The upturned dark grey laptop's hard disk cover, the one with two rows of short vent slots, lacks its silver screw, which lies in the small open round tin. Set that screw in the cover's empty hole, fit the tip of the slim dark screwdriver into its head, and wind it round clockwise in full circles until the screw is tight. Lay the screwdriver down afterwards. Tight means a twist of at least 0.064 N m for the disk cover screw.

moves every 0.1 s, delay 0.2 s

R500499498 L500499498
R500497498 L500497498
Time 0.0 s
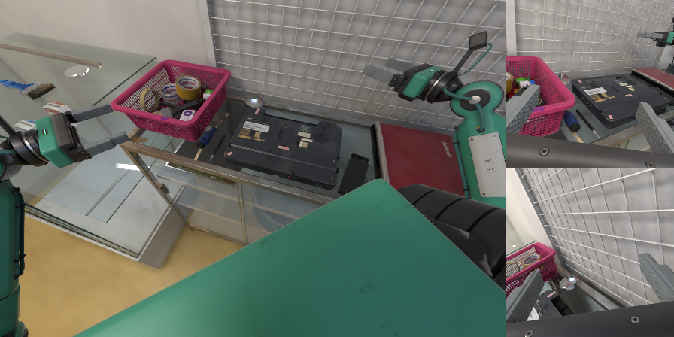C555 R582566381440507580580515559110e634615263 L424574334578507562562500421110e373627228

R499492499e500492501 L500492499e500493501
R499485499e500485501 L499486499e501486500
R499479498e500479501 L499480498e500480500
R500474498e502477502 L500475498e499478502
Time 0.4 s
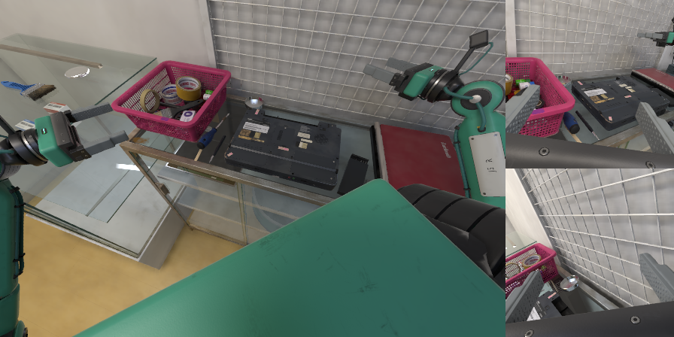C555 R581566381440507580580515559110e634615263 L424574334578507562562500421110e373627228

R500472498e502476503 L500472498e498476503
R500476499e501478502 L500476499e499478502
R500478499e500479501 L499479499e500480500
R500479498e500479500 L499480498e501480500
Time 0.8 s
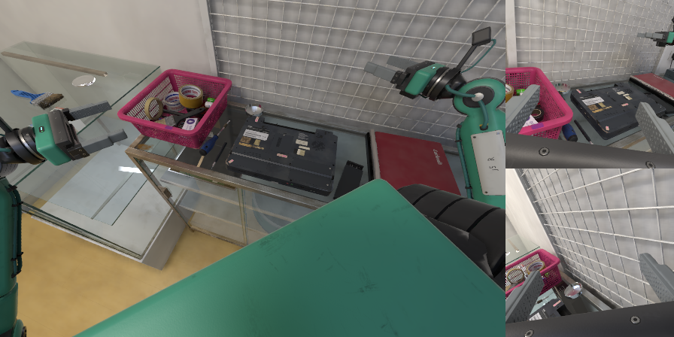C555 R582564381440507580580515559110e635614264 L424572334578507562562500421110e372626229

R499479498e500479500 L500479498e501480500
R499478498e500479501 L500478498e500479501
R500478498e500479501 L500479499e500479501
R500478498e500479500 L499479499e500479500
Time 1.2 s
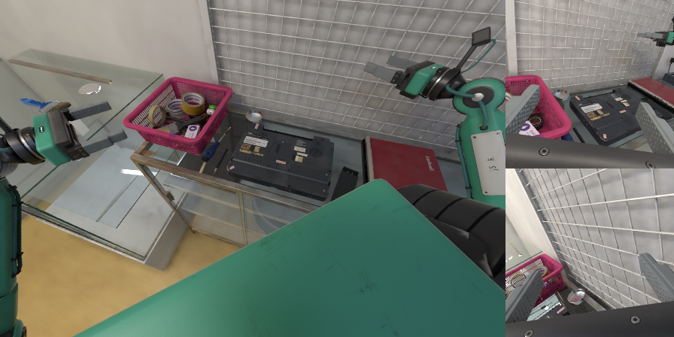C555 R581564381440507580580515559110e635614264 L424572334578507562562500421110e372626229

R500479499e500479500 L499479498e501480500
R499478499e500479501 L500479498e501480500
R499481498e499480499 L500481498e501480499
R500486498e498483497 L500486498e502484498
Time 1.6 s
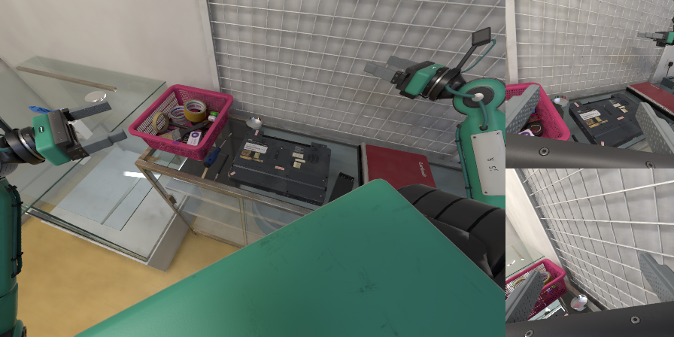C555 R582564381440507580580515559110e635614264 L424573334578507562562500421110e372626228

R500493498 Le502492498
hold
hold
hold
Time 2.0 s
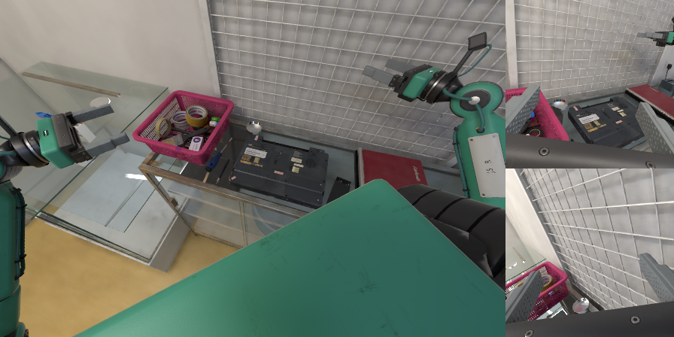C555 R582566381440507580580515559110e634615263 L424575334578507562562500421110e373627228

hold
R480501508495505503481
R461504517489509507462
R452505520487510509500e509483540
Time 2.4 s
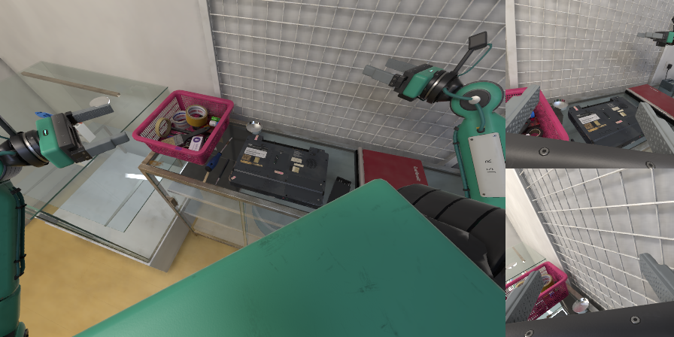C555 R579567383442508581581518556102e635613264 L424574334578507562562500421110e373627228

R452506520487511509473
R453506520487511509500 L499499499
R455506518487511509481
R457509516487511509500
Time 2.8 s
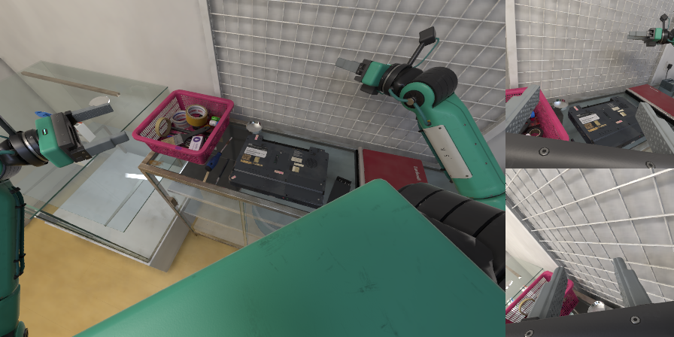C555 R558570392453518586584538538053e637607284 L424574334578507562562500421110e373627228

R458512515487511509486
R462515513488509507500
R466519511488507504500e484482544
R467524510488505498500
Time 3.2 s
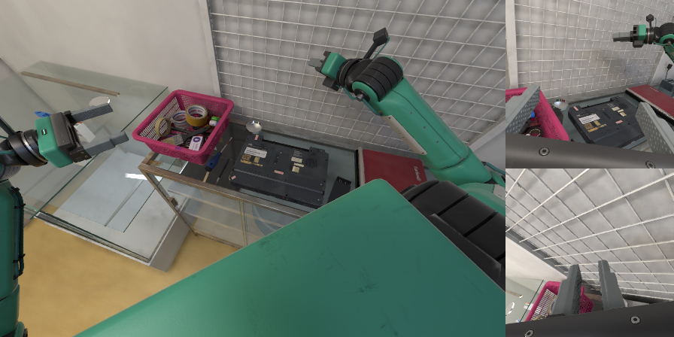C555 R540575399464530588583553516020e631601307 L424574334578507562562500421110e373627227

R467530509488501491500e472496541
R467536507487499487500e466504538
R468539505487498486500e461512533 L500499499
R469541503487498486500e458517529
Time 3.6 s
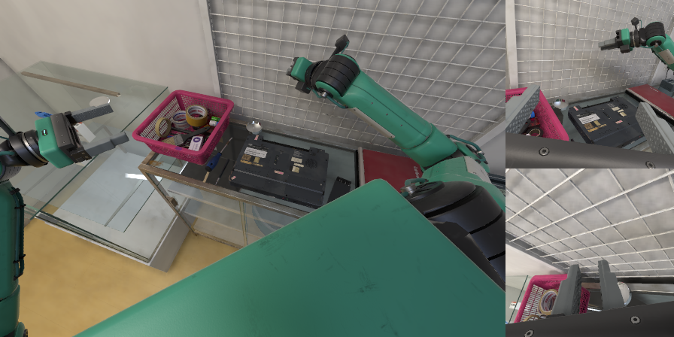C555 R526589404472549583589546503020e620599324 L424574334578507562562500421110e373627227

R471544502487498486500
R472544502487499486500
R473544502487499486500
R474543502487499486500
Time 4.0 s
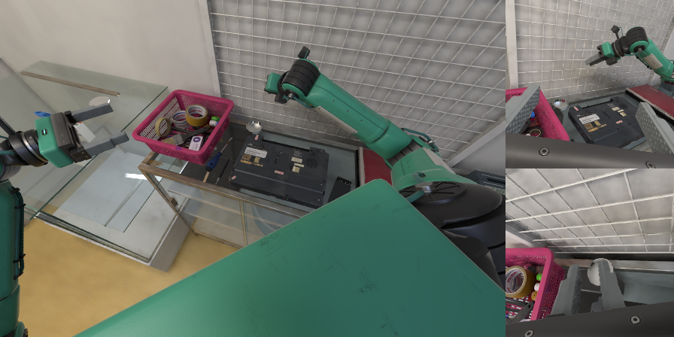C555 R514607406483568571597526499020e603606334 L424574334578507562562500421110e373627227

R476542503487499487500
R479539503488499488500e467500515
R482537505490499490500e474494515
R488535510494499494500
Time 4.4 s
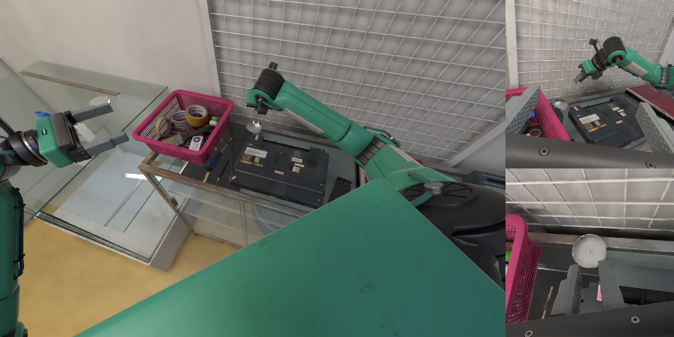C555 R503626407497583556600505497020e587609341 L424574334578507562562500421110e374627227

R494537516
R498526513
R500510505
hold
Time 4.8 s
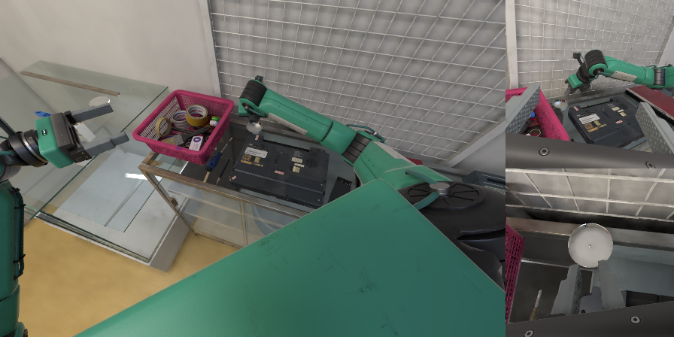C555 R500641413502586551600499498020e581610343 L424574334578507562562500421110e374627227

L500499498
hold
hold
R501499499
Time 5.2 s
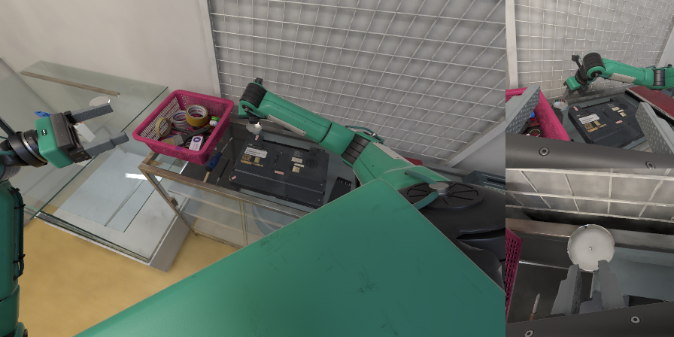C555 R499641413501586552600500498020e581610343 L424574334578507562562500421110e373627227

R501498498
hold
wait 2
R501512507
R501526515
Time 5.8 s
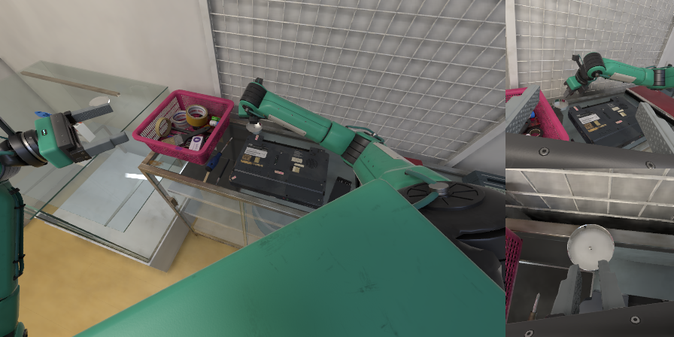C555 R500641413501586552600500498020e581610343 L424574334578507562562500421110e373627227

R501532518
R501528517
R501517509
R501505502
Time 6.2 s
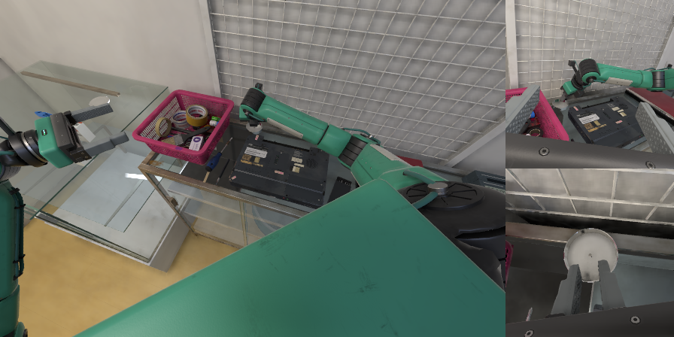C555 R500652419501586551600500498020e578613342 L424574334578507562562500421110e373627227

hold
hold
R500499499
R500501501
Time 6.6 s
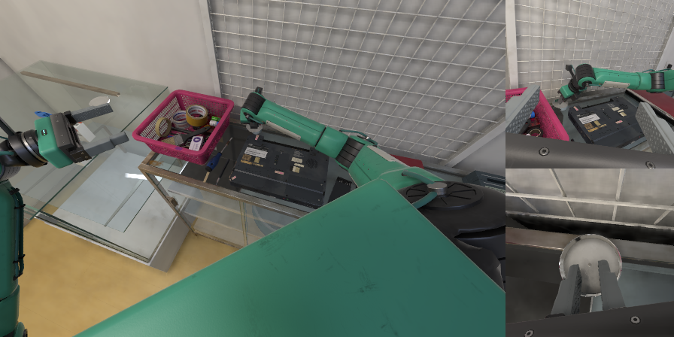C555 R500655421501586552600500498020e578613342 L424574334578507562562500421110e373627227

R500503502
R500503502
R500503502
R500503502
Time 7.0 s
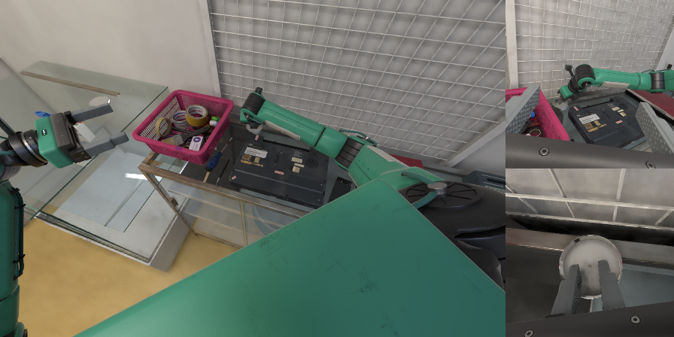C555 R500656422501586552600500498020e577613342 L424574334578507562562500421110e373627227

R500503502
R500502503
R500502503
R500503502
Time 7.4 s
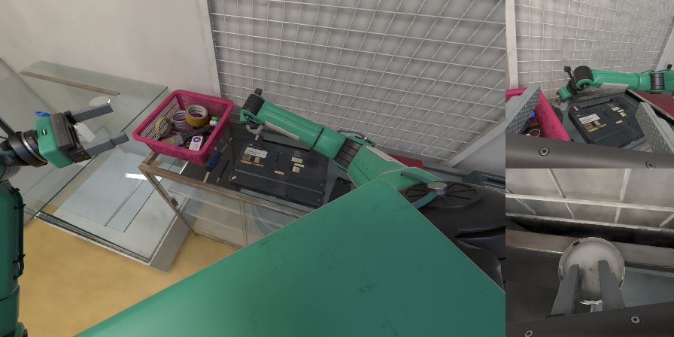C555 R500658423501586552600500498020e576614342 L424574334578507562562500421110e373627227

R500503502
R500502501
R500501499
R501501499
